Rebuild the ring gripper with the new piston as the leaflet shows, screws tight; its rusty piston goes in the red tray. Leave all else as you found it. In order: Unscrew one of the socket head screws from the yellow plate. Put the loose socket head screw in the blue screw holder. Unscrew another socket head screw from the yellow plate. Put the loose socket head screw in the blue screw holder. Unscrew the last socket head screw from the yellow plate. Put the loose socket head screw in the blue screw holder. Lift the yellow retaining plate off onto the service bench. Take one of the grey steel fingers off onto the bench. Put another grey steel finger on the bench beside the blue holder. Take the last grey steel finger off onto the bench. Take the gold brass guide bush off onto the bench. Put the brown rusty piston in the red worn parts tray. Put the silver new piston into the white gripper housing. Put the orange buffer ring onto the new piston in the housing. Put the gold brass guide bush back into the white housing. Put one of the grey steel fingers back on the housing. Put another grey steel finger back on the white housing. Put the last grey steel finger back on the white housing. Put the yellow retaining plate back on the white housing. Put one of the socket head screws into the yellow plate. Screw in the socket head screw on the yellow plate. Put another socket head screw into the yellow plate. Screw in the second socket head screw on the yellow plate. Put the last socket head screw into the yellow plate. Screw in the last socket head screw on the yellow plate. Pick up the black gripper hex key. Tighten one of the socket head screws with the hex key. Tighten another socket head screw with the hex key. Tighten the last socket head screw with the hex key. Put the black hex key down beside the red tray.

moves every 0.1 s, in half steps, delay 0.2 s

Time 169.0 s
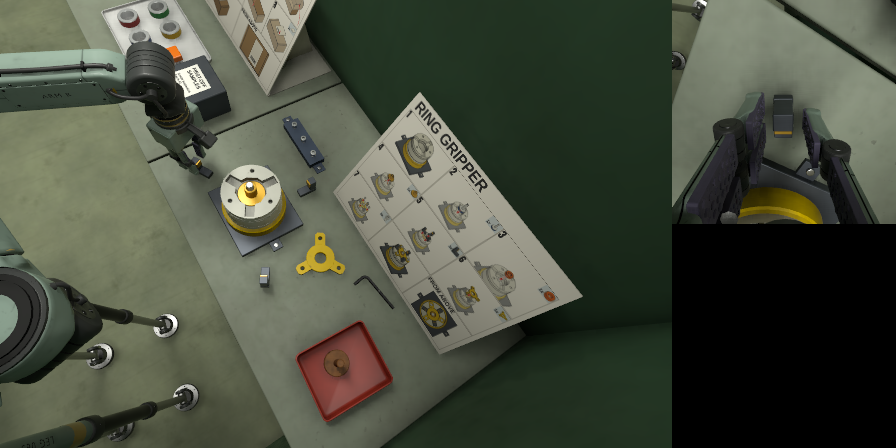C568 R440678353500600500549500587030e353618329

hold
hold
R500500500500502500470
hold
R500500500500500500500
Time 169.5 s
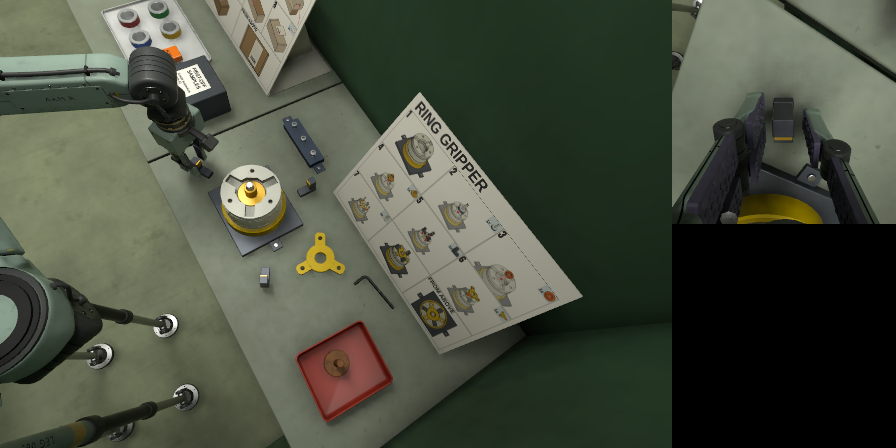C568 R440679353500600500549500587030e353619329

hold
hold
hold
hold
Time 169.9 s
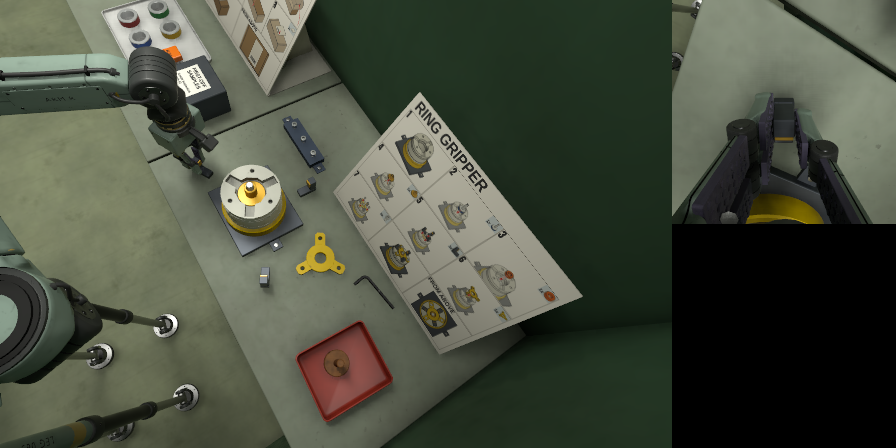C568 R440679353500600500549500587016e353619329

hold
R500496500
R500474500
R500448500e502472492
